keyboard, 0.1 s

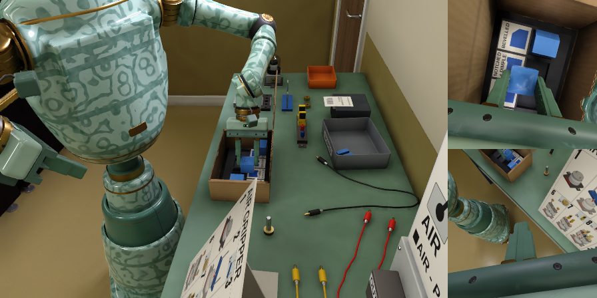R -249 309 401, 41 79 46, 74 0 -67, 0. L 24 591 764, -5 94 -33, -99 0 15, 37. Base. Camera 642, -4 58 81, 100 7 0

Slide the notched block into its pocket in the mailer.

L> a6 s2 x8
